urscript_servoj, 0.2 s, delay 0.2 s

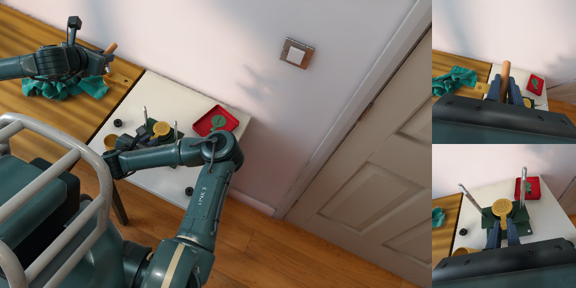R joints 92 3 -116 108 -143 93 125, 467 12 136, 79 -13 -60, -15 -99 1, 13. L joints 97 49 -78 116 -122 77 61, 552 162 362, 77 -11 -63, -14 -99 1, 17. Torso joints 417. Base. Camera -45 -272 1138, 49 8 -87, 30 -95 9
servoj([1.6017, 0.0459, -2.0309, 1.8860, -2.4932, 1.6291, 2.1751]) # right
rq_move(226) # right
servoj([1.6848, 0.8515, -1.3609, 2.0164, -2.1342, 1.3387, 1.0600]) # left
rq_move(216) # left
set_torso([0.417])
set_base([0.000, 0.000, 0.0000])

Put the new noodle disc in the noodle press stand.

servoj([1.5770, 0.0439, -2.0529, 1.8765, -2.5313, 1.6141, 2.1933]) # right
rq_move(255) # right
servoj([1.6860, 0.8521, -1.3598, 2.0190, -2.1343, 1.3400, 1.0611]) # left
rq_move(252) # left
set_base([0.000, 0.000, 0.0001])
